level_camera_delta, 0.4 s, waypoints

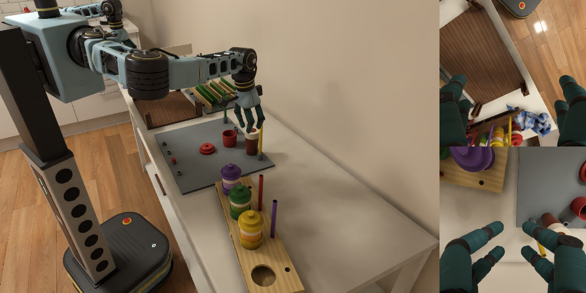R 78 486 855, 13 99 5, -42 1 91, 22, tips 19 -19 131, 19 20 131, -19 19 131, -19 -19 131. L -467 410 1403, 0 100 5, -100 0 8, 112, tips 19 66 131, 19 -66 131, -19 -66 131, -19 66 131. Base. Camera 707, -3 55 83, 100 5 0

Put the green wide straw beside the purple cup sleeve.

R473501666501500500500t500500500i500500500m500500500r500500500 L500500500500500500500 B500500500
